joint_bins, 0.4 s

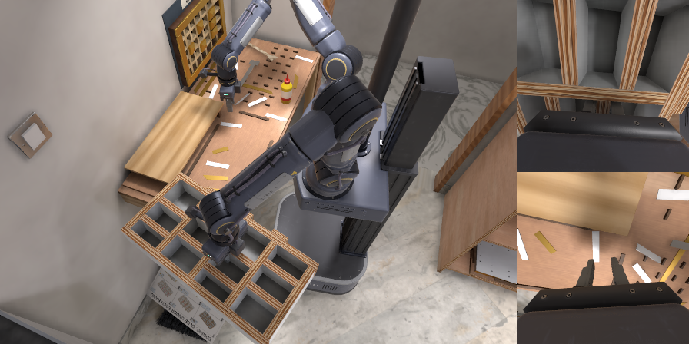R joints 21 47 38 106 -60 57 47, 449 -154 927, -1 -1 -100, 10 -99 1, 31. L joints 19 4 -24 109 -16 55 -61, 296 472 1043, 0 0 -100, -44 -90 0, 18. Torso joints 583. Base. Camera 151 770 1879, 12 -55 -83, -98 -19 -2

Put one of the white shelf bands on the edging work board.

117 143 114 126 116 114 158 71 128 128 128 128 128 128 128 0 128 128 128 128
